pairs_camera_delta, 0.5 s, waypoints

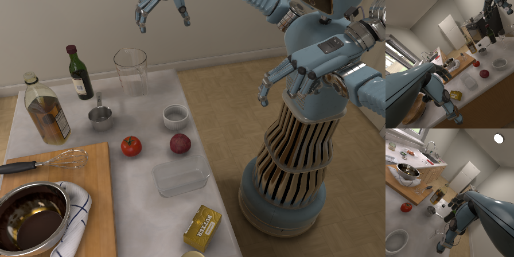R -82 -308 911, 0 69 72, -97 18 -17, 108, tips 16 23 126, 25 155 127, 7 155 127, -11 156 122, -28 156 103. L 224 -80 703, 0 69 72, 97 -18 17, 108, tips 16 -23 126, 26 -155 127, 6 -155 127, -10 -63 73, -21 -61 68. Camera 778, 0 -69 -72

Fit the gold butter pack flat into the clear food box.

R: position x=-1 y=+62 z=+65 rotation rx=-0.1 ry=+0.2 rz=-0.3 | L: position x=-1 y=+62 z=+65 rotation rx=+0.1 ry=+0.2 rz=-0.2 thumb thumb_x=+0 thumb_y=+0 thumb_z=+0 index index_x=+0 index_y=+0 index_z=+0 ring ring_x=+0 ring_y=+0 ring_z=-1 little little_x=+0 little_y=+0 little_z=-5
